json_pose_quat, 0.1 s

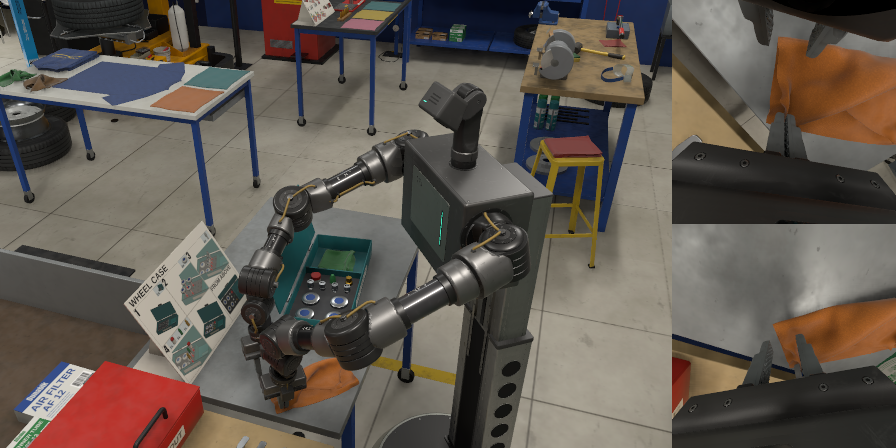R 576 -2 891, -2 17 -98, -100 -7 0, 33. L 555 86 863, 1 -18 -98, -100 -7 0, 3. Base. Camera 734 1236 2168, -23 -81 -54, -96 29 -2
{"right": {"position": [0.576, -0.002, 0.891], "rotation": [0.058, -0.728, 0.680, 0.065], "gripper": 0.033}, "left": {"position": [0.555, 0.086, 0.863], "rotation": [0.061, 0.729, -0.678, 0.067], "gripper": 0.003}, "base": [0.000, 0.000, 0.000]}

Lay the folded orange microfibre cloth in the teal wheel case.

{"right": {"position": [0.577, -0.003, 0.886], "rotation": [0.058, -0.728, 0.680, 0.064]}, "left": {"rotation": [0.059, 0.729, -0.679, 0.063], "gripper": 0.004}}
